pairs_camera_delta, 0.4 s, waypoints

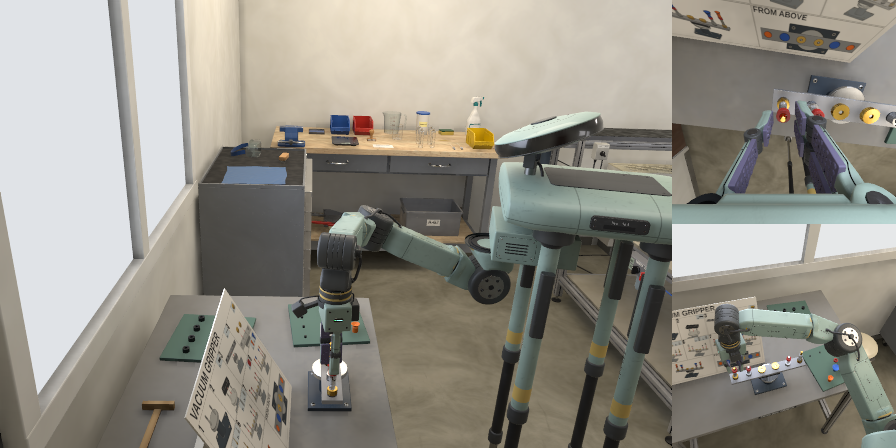R -7 281 1166, -4 93 36, -17 -36 92, 27. Base. Camera 860, 4 -93 -36

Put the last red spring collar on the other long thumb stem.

position x=-33 y=-40 z=+41 rotation rx=+0.4 ry=-11.4 rz=-4.4 | base forward=+1 left=+0 turn_left=+0.0
